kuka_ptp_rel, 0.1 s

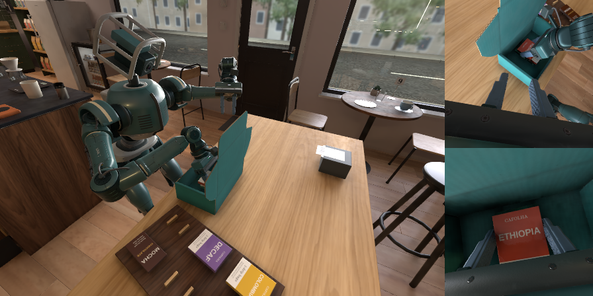R joints 76 32 -70 108 -126 92 64, 529 -96 34, 52 5 -85, 7 -100 -1, 73. L joints 84 43 -44 110 -86 88 8, 455 103 233, 36 -59 -73, -86 -52 -1, 35. Torso joints 278. Base. Camera 830 -595 593, -41 72 -57, 86 51 3

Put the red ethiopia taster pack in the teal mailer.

R: PTP_REL {A1 -0.05, A2 0.05, A3 -0.02, A4 -0.01, A5 -0.03, A6 -0.08, A7 -0.04}
R: GRIP(91.3)
